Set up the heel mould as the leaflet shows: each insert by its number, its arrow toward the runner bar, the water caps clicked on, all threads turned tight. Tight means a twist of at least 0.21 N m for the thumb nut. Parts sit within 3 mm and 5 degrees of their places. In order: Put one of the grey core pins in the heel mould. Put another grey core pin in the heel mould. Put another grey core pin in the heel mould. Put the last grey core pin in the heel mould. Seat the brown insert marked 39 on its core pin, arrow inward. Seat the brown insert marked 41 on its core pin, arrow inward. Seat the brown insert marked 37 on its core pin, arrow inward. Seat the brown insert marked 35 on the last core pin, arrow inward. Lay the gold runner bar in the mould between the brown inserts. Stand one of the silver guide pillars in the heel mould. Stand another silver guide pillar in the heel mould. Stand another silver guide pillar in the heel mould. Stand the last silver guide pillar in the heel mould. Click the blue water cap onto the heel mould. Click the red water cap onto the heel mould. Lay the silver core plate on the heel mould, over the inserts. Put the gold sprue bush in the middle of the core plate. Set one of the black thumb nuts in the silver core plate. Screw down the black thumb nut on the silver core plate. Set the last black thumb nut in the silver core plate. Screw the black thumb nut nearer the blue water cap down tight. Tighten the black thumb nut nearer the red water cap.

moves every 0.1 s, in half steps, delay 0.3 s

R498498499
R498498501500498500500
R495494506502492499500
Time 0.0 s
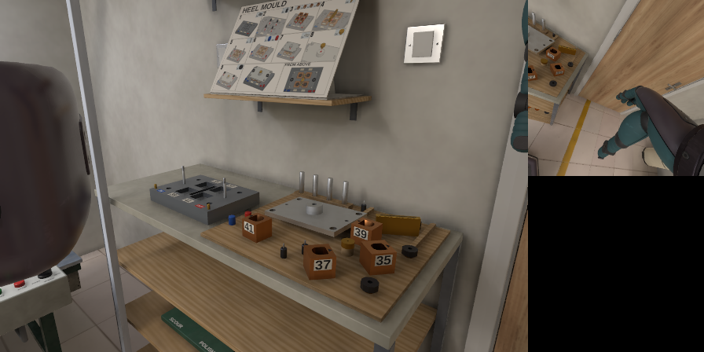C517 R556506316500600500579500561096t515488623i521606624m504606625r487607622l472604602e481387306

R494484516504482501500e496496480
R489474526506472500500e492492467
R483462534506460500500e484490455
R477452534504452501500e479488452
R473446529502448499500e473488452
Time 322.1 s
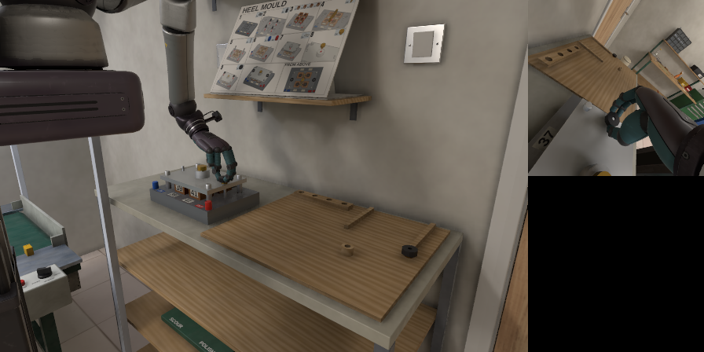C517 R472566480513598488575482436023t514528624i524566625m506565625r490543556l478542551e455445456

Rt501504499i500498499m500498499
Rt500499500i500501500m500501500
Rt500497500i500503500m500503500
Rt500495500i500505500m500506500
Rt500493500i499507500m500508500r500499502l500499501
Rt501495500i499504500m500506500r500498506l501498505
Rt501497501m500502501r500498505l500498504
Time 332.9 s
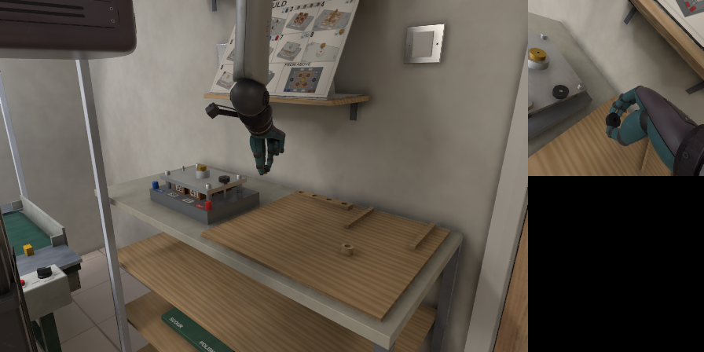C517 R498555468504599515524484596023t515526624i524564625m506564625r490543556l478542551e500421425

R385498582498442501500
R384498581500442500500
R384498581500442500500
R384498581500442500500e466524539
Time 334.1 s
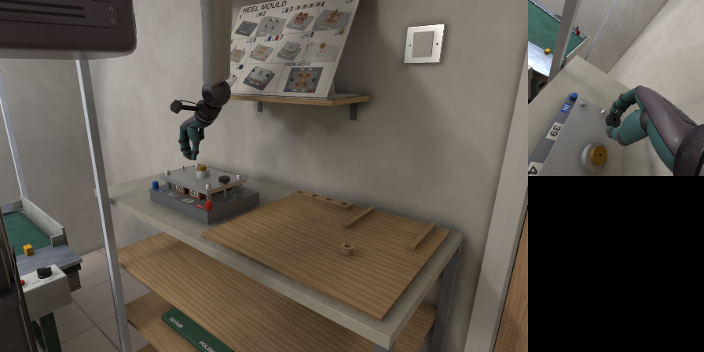C517 R442555507490599510434486574023t515526624i524564625m506564625r490543556l478542551e477428448

R498516499
hold
R499504498
hold
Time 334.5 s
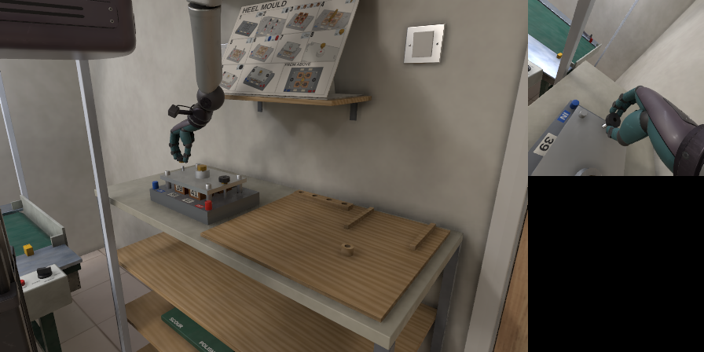C517 R435559512489599509426486566023t515526624i524564625m506564625r490543556l478542551e469433453

hold
hold
hold
hold
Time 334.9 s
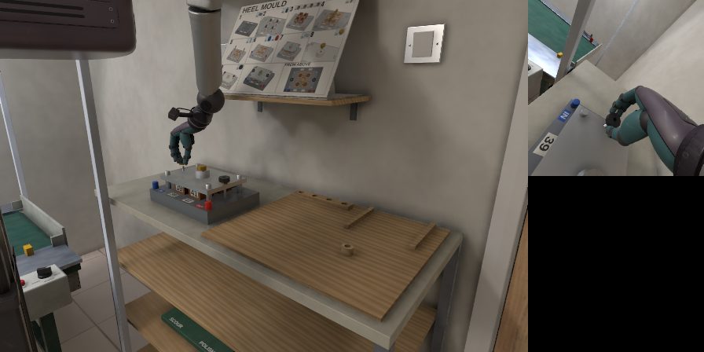C517 R435561512489599509426486566023t515526624i524564625m506564625r490543556l478542551e469434453

R499498496
hold
R500498494
R501498496
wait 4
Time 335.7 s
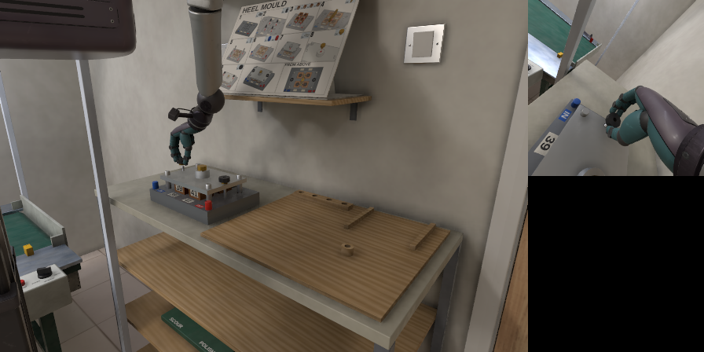C517 R435561511489599509426486566023t515526624i524564625m506564625r490543556l478542551e469434453

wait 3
R499500496501500498500
R501500496
R501502496501500498500
R501502498
R499504498
hold
R499504498
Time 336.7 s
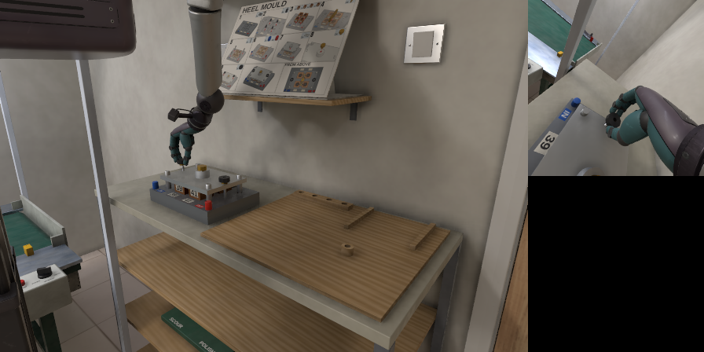C517 R435561511490599509426486566023t515526624i524564625m506564625r490543556l478542551e470434453

R499506498
R499510498
R499514496
hold
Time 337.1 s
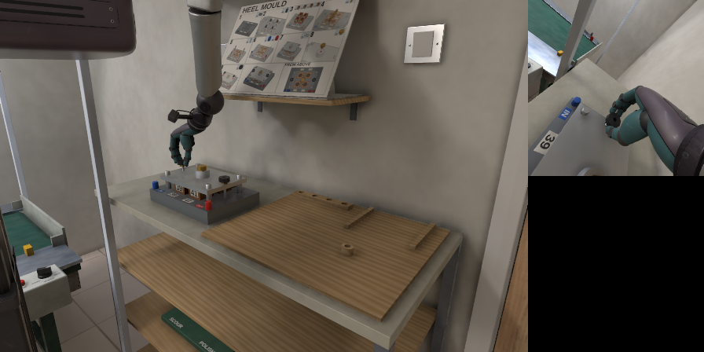C517 R435562511490599510426486566023t515526624i524564625m506564625r490543556l478542551e470435453

R499506496
hold
hold
hold
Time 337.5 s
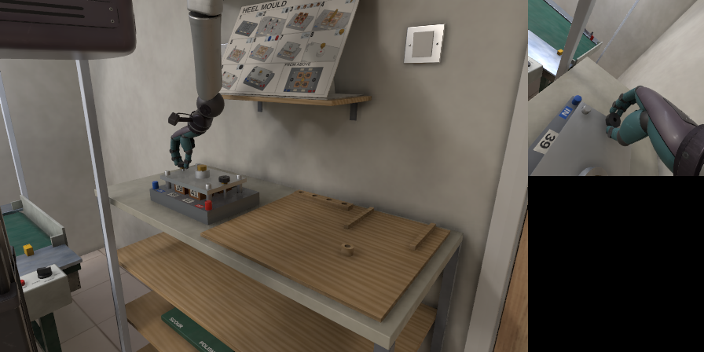C517 R435564512490599510426486566023t514526624i524564625m506564625r490543556l478542551e469437454

R499500496t504524493i498487496m500491497
R499502498500502500500
R499502498500514500500
R499500498500528500500
R499498498500538500500
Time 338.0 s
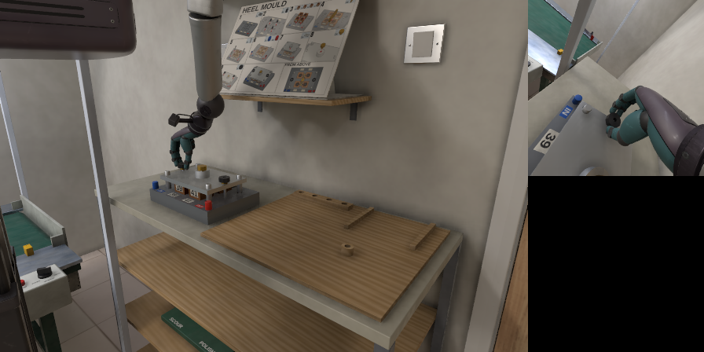C517 R436565512490599510426486566023t514526624i523564625m506564625r490543556l478542551e469437454

R497498497500544500500
R496498495498544501500
R496498495498546501500
R496500495498546501500
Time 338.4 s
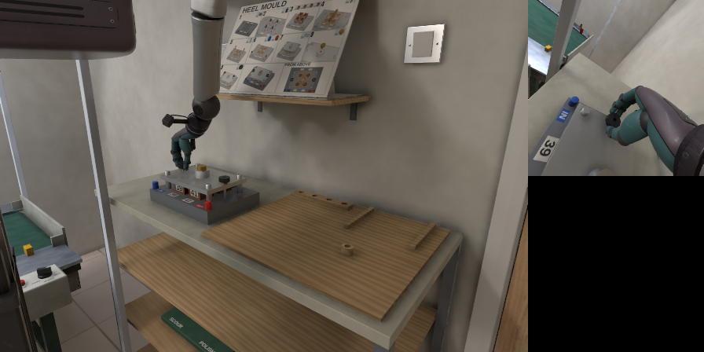C517 R436565512492599511436486576023t515525624i523563625m506564625r490543556l478542551e474438451

R497500497500548500500
R499498496502550499500
R499498496501550498500
R499498496499556498500t506525492i498487496
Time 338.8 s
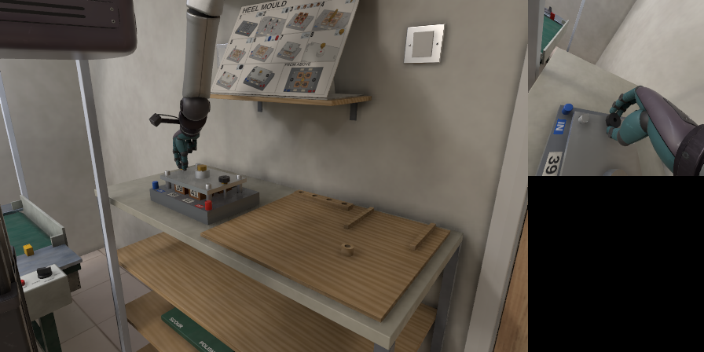C517 R435565512494599512457487589023t513525624i523563625m506564626r490543556l478542551e473437451

R499498496499570498500
R499498496499584498500
R499498496501594498500
R499498498501600498500e361500517
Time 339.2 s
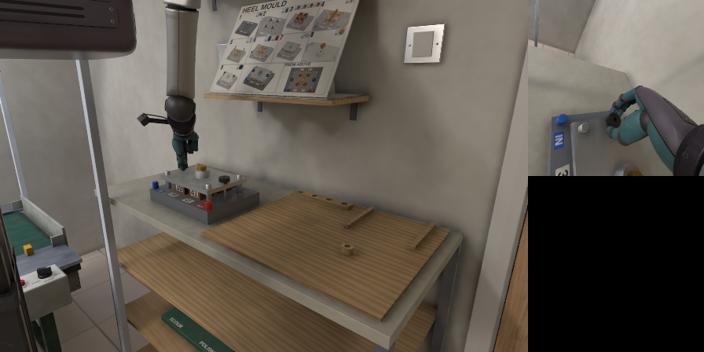C517 R435565512498599513485487598023t513526624i523563626m506565626r490543556l478542551e459433457

R498498499501602498500e405512510
R498498499502606499500e466530506
R500498500500618500500e497546505
R500498500500632500500
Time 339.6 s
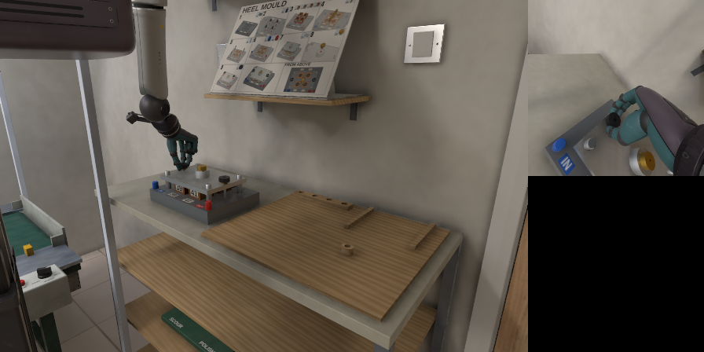C517 R436565512504599513534487593023t514526624i523564626m506565626r490543556l478542551e438431461

R499498498498644501500
R499498496498650501500t506525492
R498498494496638501500
R498498494496616501500
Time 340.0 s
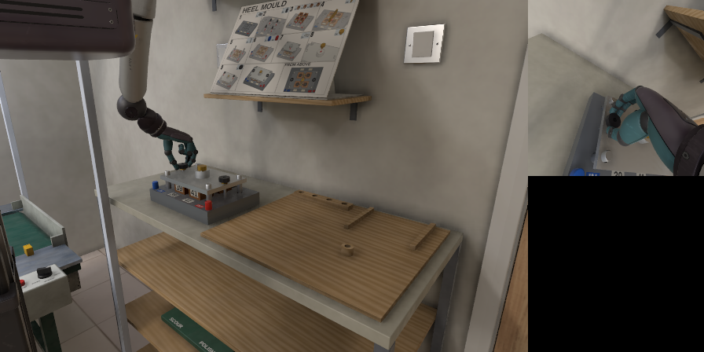C517 R436565512511599508584486552023t514525624i523563626m506564626r490543556l478542551e434437462

R498498492498578501500
hold
hold
hold
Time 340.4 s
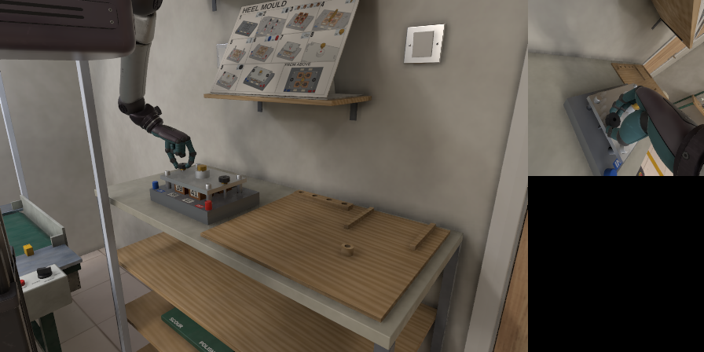C517 R436565512513599497598487483023t516526624i523564626m506564626r490543556l478542551e432452462

hold
Rt501523493i498484495
R499498496499500496500t500512497i499492498m500496498
R495498497500498492500t499500500i499500500m500499500
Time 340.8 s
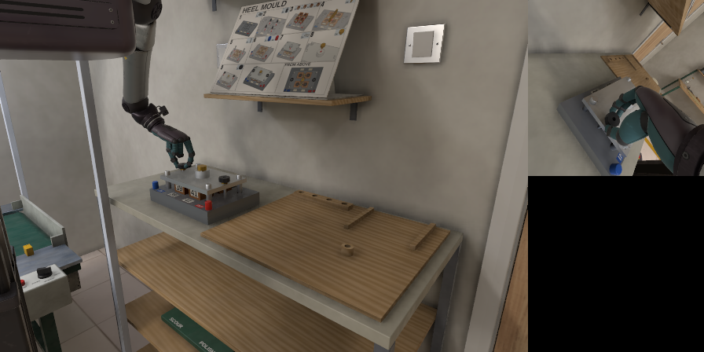C517 R436565512513599496595487472023t518526624i523565626m506564625r490543556l478542551e431457461

R493498498499496490500t500498500i500502500m500502500
R493498498500492492500t500496500i500504500m500504500
R496498499501476496500t499491500i500509499m500509499r500499502l500499501
R499496498501450498500t498494500m500509499r500498506l500500503
R503496497501416498500t498497500i499506499r500499504l500499503
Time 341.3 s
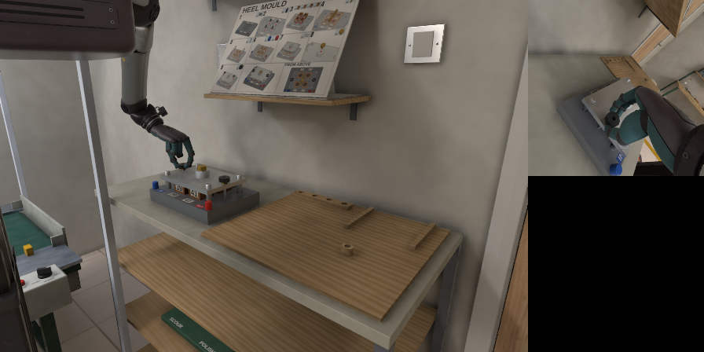C517 R436565511515599495595484473026t518525624i524567626m506566626r490543556l478542551e430458461

R505496494502386499500t498501500i500501500m500501500r500497504l501497504
R502496491502366499500i500498500r500499505l501498505
R501496489500360500500l500500503e493402498
R498498488500362500500l500501503e457420494
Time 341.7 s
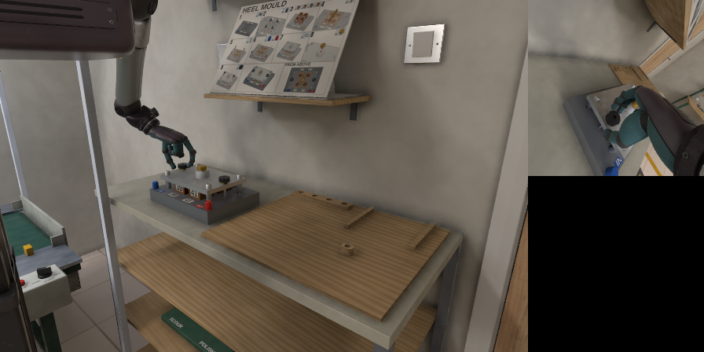C517 R435565512518598499598482495042t517519624i524576625m506575625r490541560l478541554e430453462

R500498485498376501500r500500502l500500502e446444493
R502500485496390501500e474464495
R504500486496400499500r500500501
R505500490498404501500
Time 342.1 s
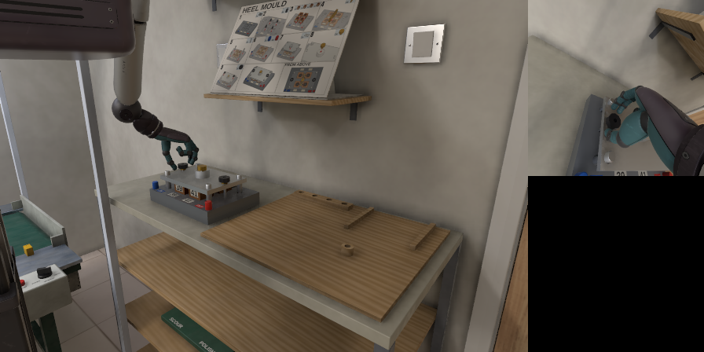C517 R436564513514598514575480563039t515520624i524574626m506574625r490540565l478540558e429437462

R505500494501404502500
R503498497501404502500
R502498499501404502500
R502496499502408501500e625512477
